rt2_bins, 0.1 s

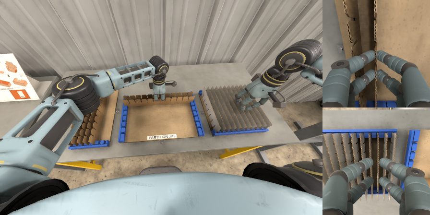R 363 -380 202, 0 1 -100, -1 100 1, 9, tips 19 -12 131, 19 13 131, -19 13 131, -19 -13 131. L 521 -23 74, 0 0 -100, -100 1 0, 0, tips 19 6 130, 19 -8 130, -19 -7 130, -19 6 130. Base. Head -4 57. Camera 122 -9 593, 54 -4 -84, -7 -100 0

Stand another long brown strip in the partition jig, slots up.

0 128 128 128 128 128 128 234 128 128 128 128 128 128 128 128 128 128 128 128 128 128 128 128 128 128 255 128 128 128 128 128 128 128 128 128 128 128 128 128 128 128 128 128
